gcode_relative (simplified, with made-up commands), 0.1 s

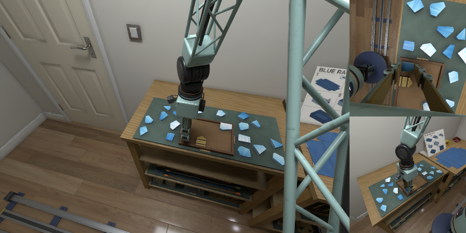R 513 288 73, 0 0 -100, 100 1 0, 45. Camera 57 230 674, 66 17 -73, 25 -97 0

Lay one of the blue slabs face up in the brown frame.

G91 G1 X0.0 Y0.0 Z-2.0 A0.0 B0.0 C0.0 S39.4
